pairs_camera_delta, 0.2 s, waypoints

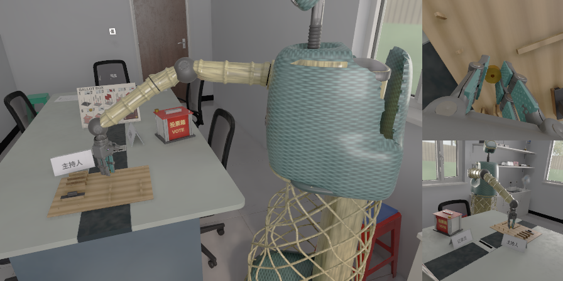R -510 147 1452, 4 91 42, -39 40 -83, 23. Base. Camera 780, -3 -91 -41

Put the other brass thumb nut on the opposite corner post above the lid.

position x=+0 y=-48 z=-20 rotation rx=+0.0 ry=-0.9 rz=-0.4 grip=-23 | base forward=+0 left=+0 turn_left=+0.0
